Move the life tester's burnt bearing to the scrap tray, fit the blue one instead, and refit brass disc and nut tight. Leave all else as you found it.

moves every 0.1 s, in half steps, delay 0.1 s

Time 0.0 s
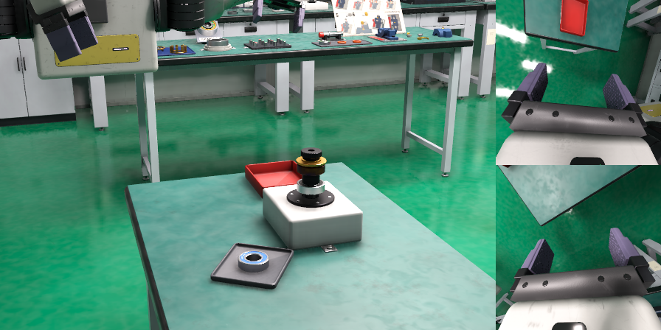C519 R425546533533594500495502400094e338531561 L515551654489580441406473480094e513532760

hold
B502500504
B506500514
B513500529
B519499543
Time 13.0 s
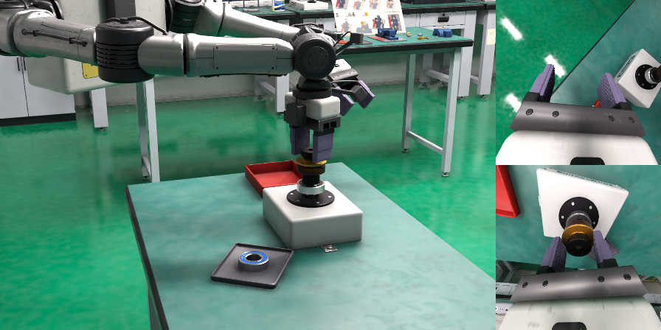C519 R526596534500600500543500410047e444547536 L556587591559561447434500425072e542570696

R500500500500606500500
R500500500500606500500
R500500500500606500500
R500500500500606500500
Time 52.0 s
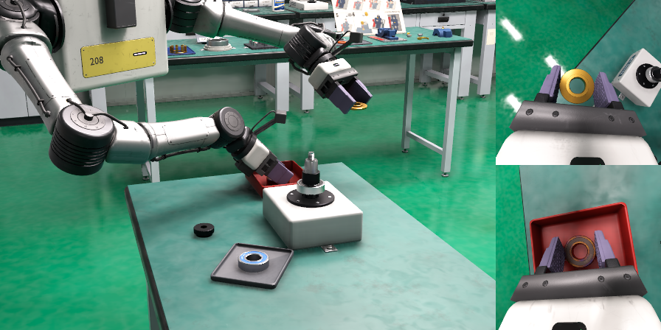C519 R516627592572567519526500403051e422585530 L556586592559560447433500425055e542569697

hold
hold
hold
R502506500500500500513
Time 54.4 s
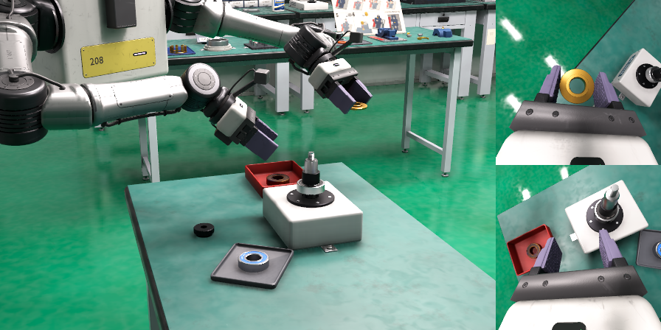C519 R507596544577564495494499400064e399565510 L556586592559560447433500426055e542569697

R480506396499516496500
R480510396499516496500
R480516398499518496500
R480522398499518496500e462502495
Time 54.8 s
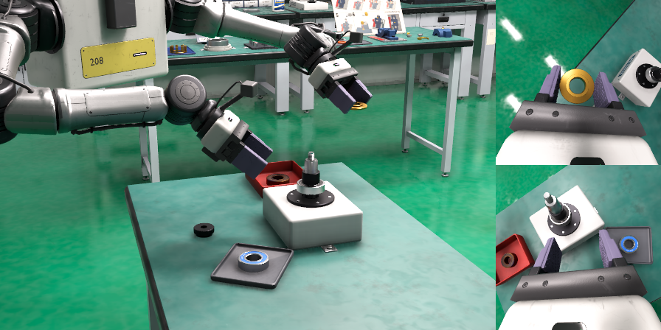C519 R503598521577562485481499402064e388565507 L556586592559560447433500426055e542569697

R479530402499516496500e469506498
R480540406499516494500e474516501
R483554420499516494500
R488562437499514496500
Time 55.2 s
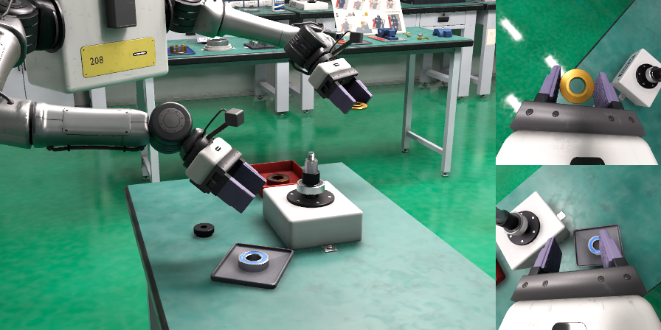C519 R499607501577559475470500405064e382568507 L556587592559560447433500425055e542569697

R494558460499512496500
R497544482499508496500
R499524496500504498500
hold
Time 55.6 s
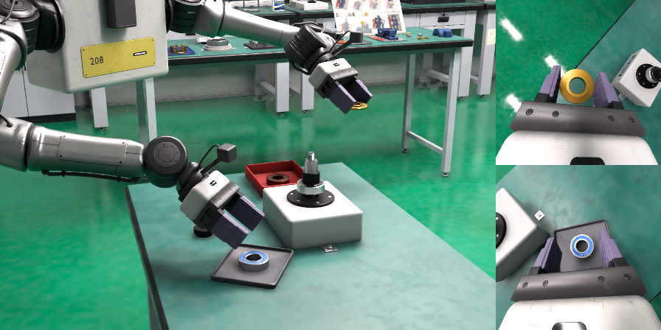C519 R498617495577557470464500407064e382575509 L556586593559560447433500425055e542569697

hold
hold
R507516497500500500504
R513530493
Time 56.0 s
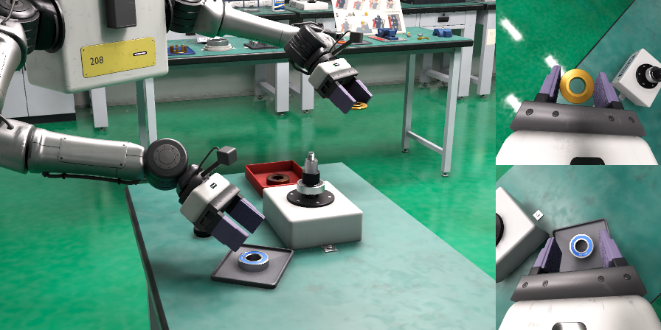C519 R498618495577557470464500407064e383575510 L556586592559560447433500425055e542569697

R515534495
R511528496e517510505
R507526497e513506504
R506522497
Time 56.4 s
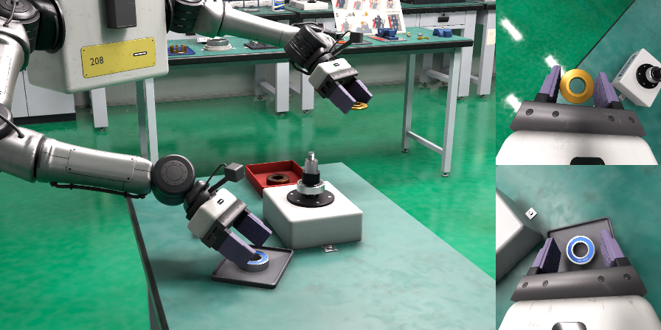C519 R501625494576557470464500407068e386578511 L556586592559560447433500425055e542569697

R504512499
hold
R500500500
hold
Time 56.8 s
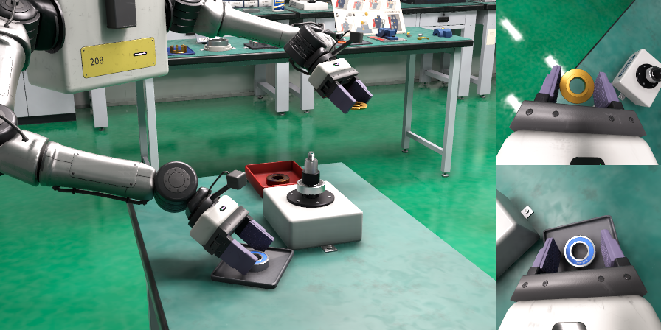C519 R501626494577557470464500407068e387579512 L556586592559560447433500425055e542569697

R500500500500500500460
R500500500500500500460
R500500500500500500460
hold
R500500500500500500460
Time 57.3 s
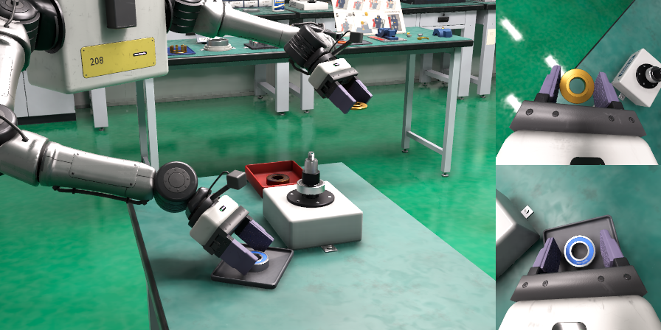C519 R501626494577557470464500407057e387579512 L556586592559560447433500425055e542569697

R500500500500500500460
R500496500500500500490
R500474500500500500490
R502446502500502500490
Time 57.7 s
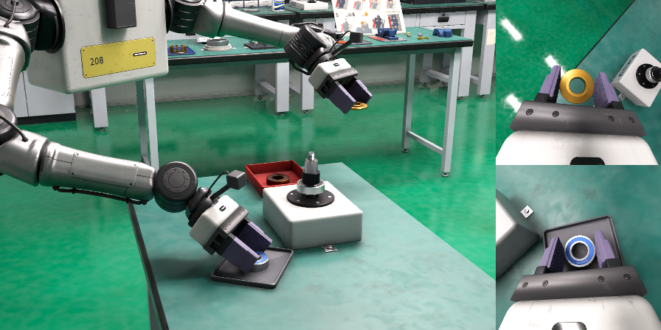C519 R501626494576557470464500407051e387578511 L556586593559560447433500425055e542569697

R510420508
R518404521e507452484
R525402536
R531410545
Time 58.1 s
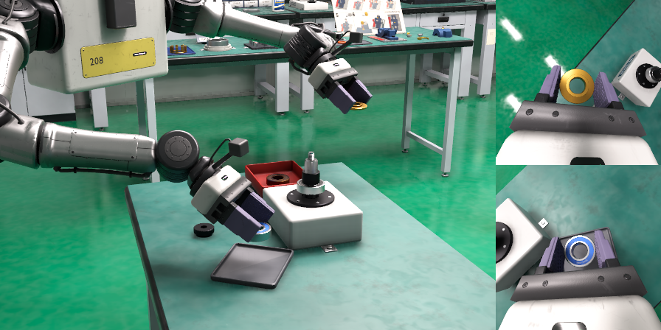C519 R504608497576557469463500407051e388569509 L556586592559560447433500425055e542569697

R539418556500502500500
R546426560
R549434566e561472509
R550442572e563472512
